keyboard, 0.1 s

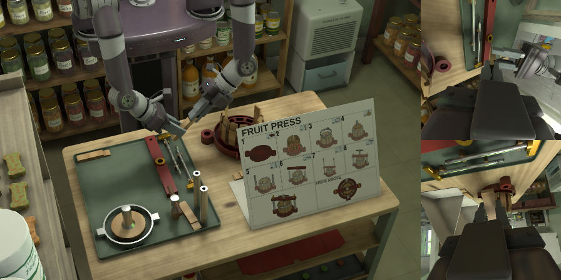R -90 1164 1254, 68 71 19, -32 5 95, 23. L -42 1129 1274, -67 70 -26, -68 -71 -19, 7. Base. Camera 2173, 0 69 72, 100 -1 0

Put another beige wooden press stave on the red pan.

R> a1 z11 L> x7
